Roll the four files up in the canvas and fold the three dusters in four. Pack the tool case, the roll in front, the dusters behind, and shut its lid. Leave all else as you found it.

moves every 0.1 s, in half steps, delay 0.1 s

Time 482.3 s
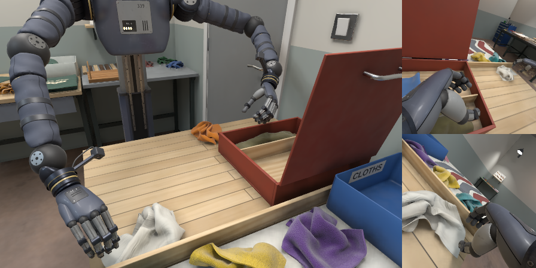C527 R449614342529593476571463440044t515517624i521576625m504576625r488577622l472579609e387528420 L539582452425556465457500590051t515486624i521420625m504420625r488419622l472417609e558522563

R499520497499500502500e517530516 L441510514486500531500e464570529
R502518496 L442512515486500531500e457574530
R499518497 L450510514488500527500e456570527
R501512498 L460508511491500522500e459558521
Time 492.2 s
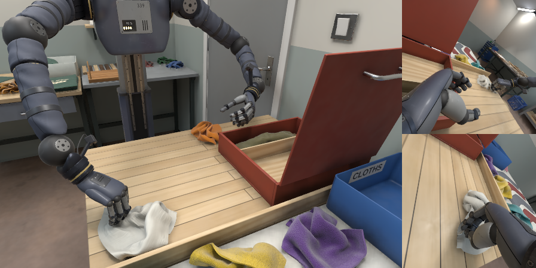C527 R445622372502600499599498486000t515547620i527550623m504554624r488551622l472553610e388517417 L524584456414531459457500590051t515486624i521420625m504420625r488419622l472417609e546543570

Rt504524488i493488495r500498500
Rt504524487
R499510502i494486494m501491496l500499500
Rt506524486i497483492r500499499l500498500
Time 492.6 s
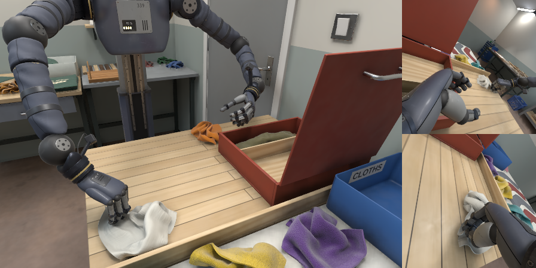C527 R445621372502600500599497486000t512547621i519552625m503554624r488549622l472551610e388517417 L524584456414531459457500590051t515486624i521420625m504420625r488419622l472417609e546543570

hold
Rm502491496r500499500
hold
hold
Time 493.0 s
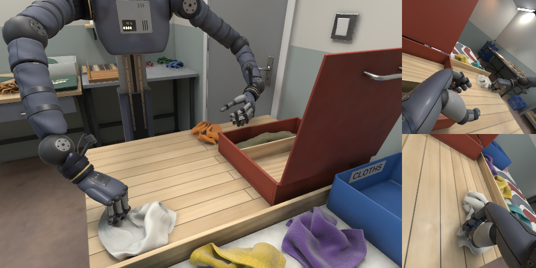C527 R445621372503600499599497486000t513547621i521551625m504554625r488548622l472550610e388517417 L524584456414531459457500590051t515486624i521420625m504420625r488419622l472417609e546543570

Rm501490496
hold
Rt506525486
hold
Ri498482492
R498510504
R498506504m500490495r500499500
R498500504t506526486i498482491l500499500e487498500
R499488506m500489495e480488496
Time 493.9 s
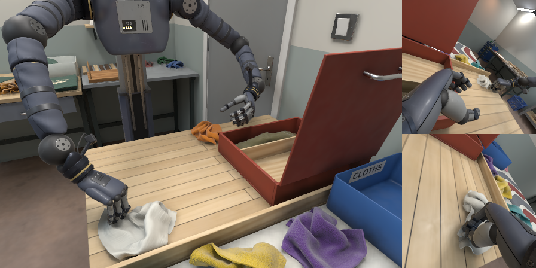C527 R445621372502600500599498486000t513547621i521549624m503554625r488547622l472549610e387517417 L524584455414531459457500590051t515486624i521420625m504420625r488419622l472417609e546543570

R499476506500502500500e477478492
R500468504m502489495e477474492
R500468504501502498500e479478493
R503474504e481484497
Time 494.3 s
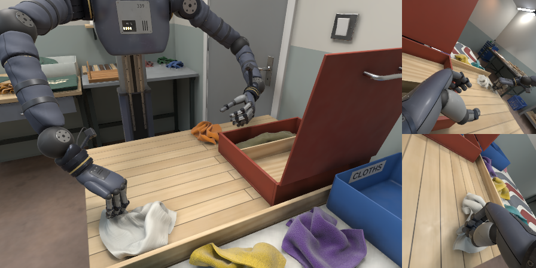C527 R445615373503600500599497485000t513549621i522548624m504555626r488547622l472549610e382512415 L524584456414531459457500590051t515486624i521420625m504420625r488419622l472417609e546543570

R502482501
Rt506524486
hold
R499500502
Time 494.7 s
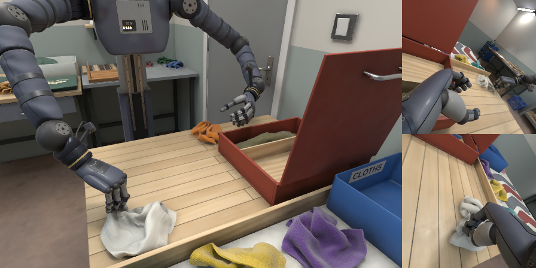C527 R445613374503600500599497485000t513549621i522548624m504555626r488547622l472549610e381510415 L524584455414531459457500590051t515486624i521420625m504420625r488419622l472417609e546543570

hold
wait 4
Re490506502
Re480514503
Re478518504
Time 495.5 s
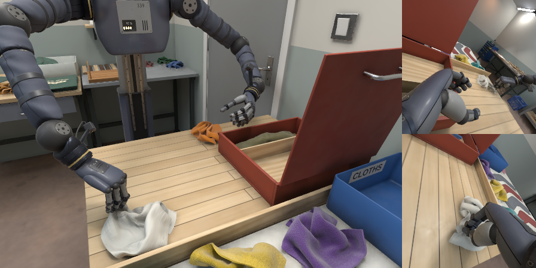C527 R445613374503600500599497485000t513549621i522548624m504555626r488547622l472549610e379512415 L524584455414531459457500590051t515486624i521420625m504420625r488419622l472417609e546543570

Re479518505
Re479520505
Re481520506
Re484522505
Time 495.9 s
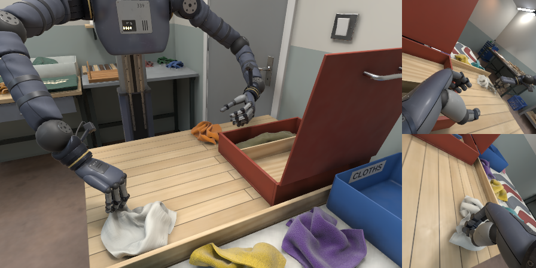C527 R445613374503600500599497485000t513549621i522548624m504555626r488547622l472549610e375516416 L524584455414531459457500590051t515486624i521420625m504420625r488419622l472417609e546543570

Re480522508
Re482522509
Re481526510
Re483528511
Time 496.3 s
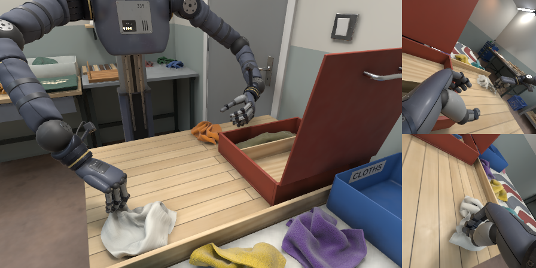C527 R445613374503600500599497485000t513549621i522548624m504555626r488547622l472549610e371521418 L524584455414531459457500590051t515486624i521420625m504420625r488419622l472417609e546543570

Re482528513
R500498500498500499500e482528513
R500500500e486532513
Re490532515
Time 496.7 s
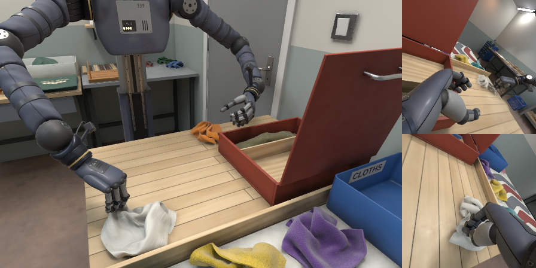C527 R445613374503600500599497485000t513549621i522548624m504555626r488547622l472549610e368527420 L524584455414531459457500590051t515486624i521420625m504420625r488419622l472417609e546543570

Re492534516
Re493536517
Re495536518
Re500538518
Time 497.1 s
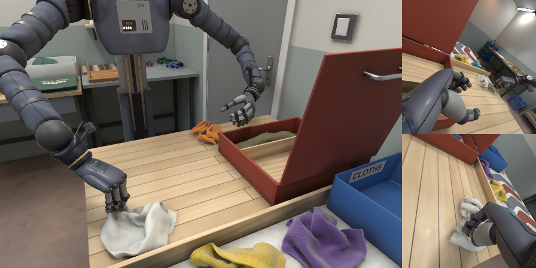C527 R445613373503600500599497485000t513549621i522548624m504555626r488547622l472549610e366535424 L524584455414531459457500590051t515486624i521420625m504420625r488419622l472417609e546543570

Re500538521
Re504538522
Re507538522
Re508538523
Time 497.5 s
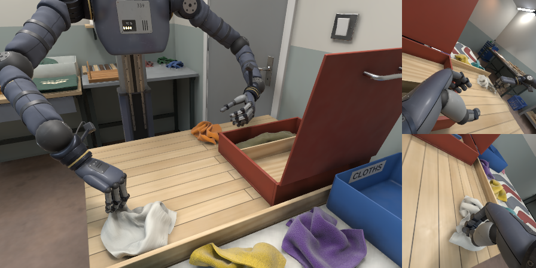C527 R445613374503600500599497485000t513549621i522548624m504555626r488547622l472549610e367543429 L524584455414531459457500590051t515486624i521420625m504420625r488419622l472417609e546543570

Re513538523
Re516536525
Re521536525
R501496503e516530522
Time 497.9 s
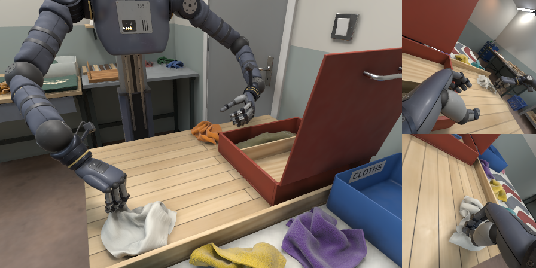C527 R445613374503600500599497485000t513549621i522548624m504555626r488547622l472549610e370551434 L524584455414531459457500590051t515486624i521420625m504420625r488419622l472417609e546543570

R502484505500502500500e500516513
R503468511498504499500
R505454516499508497500
R508446520499508497500
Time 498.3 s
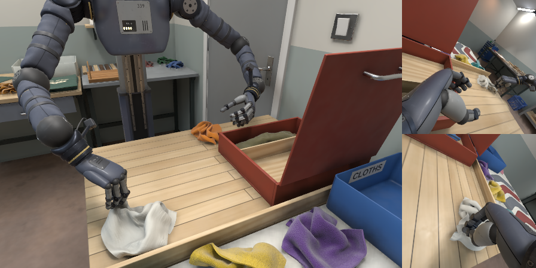C527 R446607376504600499598496481000t513549621i522548624m504555626r488547622l472549610e367553436 L524584455414531459457500590051t515486624i521420625m504420625r488419622l472417609e546543570

R508442520499508497500
R508442523499508497500
R508444524500510496500
R507444526500510496500
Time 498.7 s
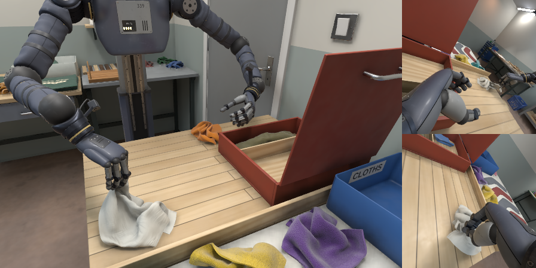C527 R448595380506600498597493475000t513549621i522548624m504556627r488547622l472549610e361552437 L524584455414531459457500590051t515486624i521420625m504420625r488419622l472417609e546543570

R507444529499510497500
R507446529499512497500e490504511
R507446531499514497500e494508511
R507448533501514498500e497510510
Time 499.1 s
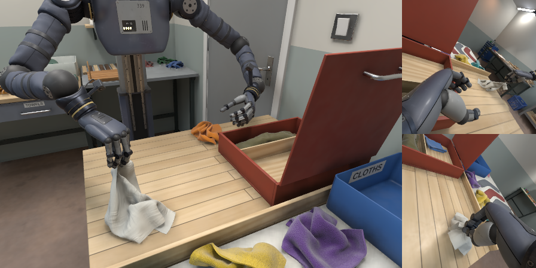C527 R449583387508600496594491466000t513550620i522548624m504556627r488547622l472549610e358553439 L524584455414531459457500590051t515486624i521420625m504420625r488419622l472417609e546543570

R507448533499512497500e509518514
R509448534499512497500e536542530
R507448533498512499500e564558543
R507448533498512499500e578556545
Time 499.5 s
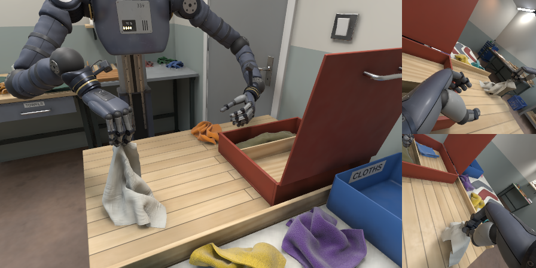C527 R450573393510599495590489459000t513550620i522548624m504556627r488547622l472549610e364561445 L524584455414531459457500590051t515486624i521420625m504420625r488419622l472417609e546543570

R508448531498514499500e581544543
R507448531501514498500e582532537
R506448532501512498500e583524532
R506448532498512499500e582516529
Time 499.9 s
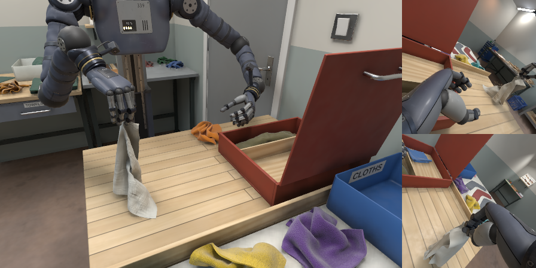C527 R452560400511599493585487449000t513550620i522548624m504556627r488547622l472549610e381568453 L524584455414531459457500590051t515486624i521420625m504420625r488419622l472417609e546543570

R507446533498514499500e580508524
R508446531498514499500e579500521
R507448529499514497500e573496520
R504466518499510497500e545494513
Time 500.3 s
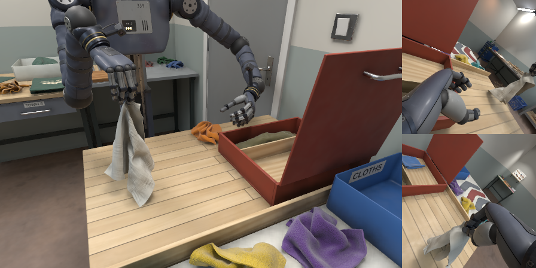C527 R453550406512599491580485441000t513550620i522548624m504556627r488547622l472549610e398569459 L524584455414531459457500590051t515486624i521420625m504420625r488419622l472417609e546543570

Re516498504
R498498499
hold
hold
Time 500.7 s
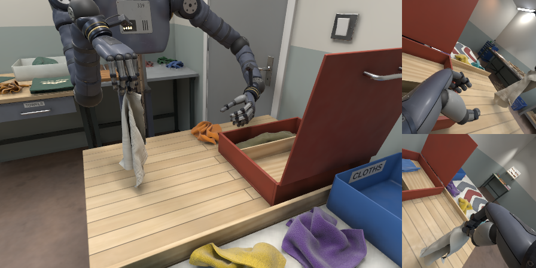C527 R453547408513599490578484439000t513550620i522548624m504556627r488547622l472549610e400569459 L524584455414531459457500590051t515486624i521420625m504420625r488419622l472417609e546543570

hold
hold
hold
hold
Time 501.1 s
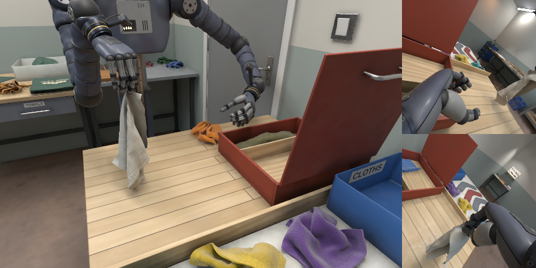C527 R453547408512599490578484439000t513550620i522548624m504556627r488547622l472549610e400569459 L524584455414531459457500590051t515486624i521420625m504420625r488419622l472417609e546543570

hold
hold
hold
hold
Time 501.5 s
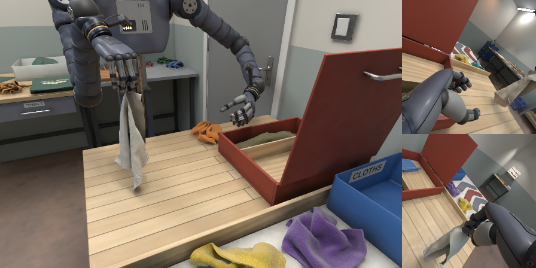C527 R453547408512599490578484439000t513550620i522548624m504556627r488547622l472549610e400569459 L524584455414531459457500590051t515486624i521420625m504420625r488419622l472417609e546543570

hold
hold
hold
hold
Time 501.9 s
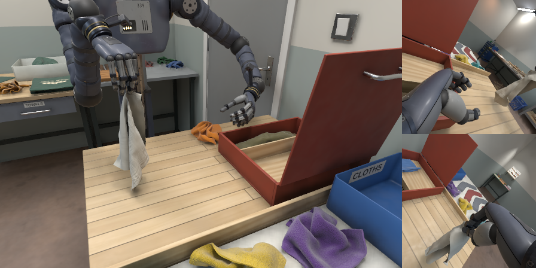C527 R453547408512599490578484439000t513550620i522548624m504556627r488547622l472549610e400569459 L524584455414531459457500590051t515486624i521420625m504420625r488419622l472417609e546543570

hold
hold
R500500500
hold
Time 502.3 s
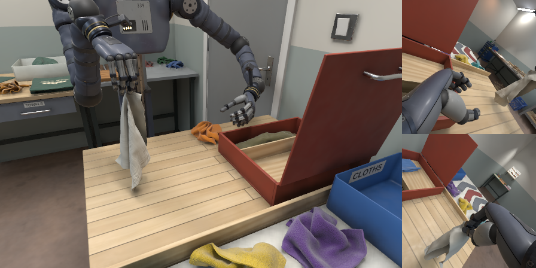C527 R453547408512599490578484439000t513550620i522548624m504556627r488547622l472549610e400569459 L524584455414531459457500590051t515486624i521420625m504420625r488419622l472417609e546543570

hold
hold
hold
hold
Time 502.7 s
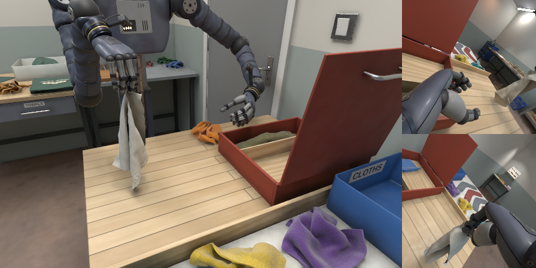C527 R453547408512599490578484439000t513550620i522548624m504556627r488547622l472549610e400569459 L524584455414531459457500590051t515486624i521420625m504420625r488419622l472417609e546543570

hold
hold
hold
hold
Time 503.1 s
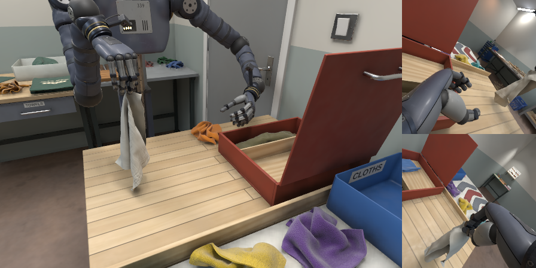C527 R453547408512599490578484439000t513550620i522548624m504556627r488547622l472549610e400569459 L524584455414531459457500590051t515486624i521420625m504420625r488419622l472417609e546543570

hold
hold
hold
hold
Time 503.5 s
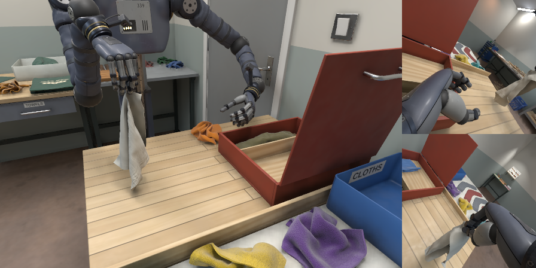C527 R453547408512599490578484439000t513550620i522548624m504556627r488547622l472549610e400569459 L524584455414531459457500590051t515486624i521420625m504420625r488419622l472417609e546543570

hold
hold
hold
hold
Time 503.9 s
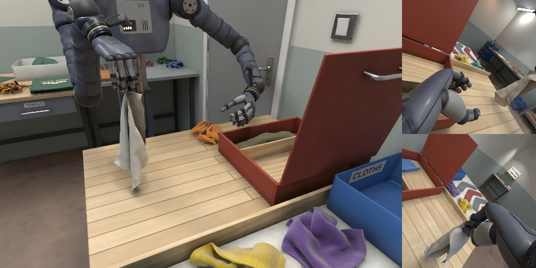C527 R453547408512599490578484439000t513550620i522548624m504556627r488547622l472549610e400569459 L524584455414531459457500590051t515486624i521420625m504420625r488419622l472417609e546543570

L492498498503500495500t500497500i500502500m500502500r500503500l500501500
L487496495507502488500t500495500m500501500l500503500e514482496
L478494491510504481500t500486499i500506500m500503500e523468490
L473492488513504475500t500497500i500501500m500501500e537450481
